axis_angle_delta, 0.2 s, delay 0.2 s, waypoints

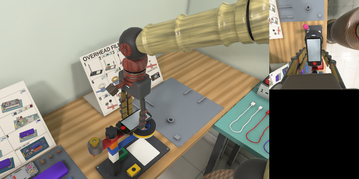R 419 91 238, 1 0 -100, -100 0 -1, 59. Base. Camera 32 440 795, 57 -52 -64, -67 -74 0

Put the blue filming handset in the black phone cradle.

position: 0.0 0.0 -0.1; rotation: -0.28 -0.68 0.68 0.2; gripper: 7.1
base: -0.1 0.0 0.0
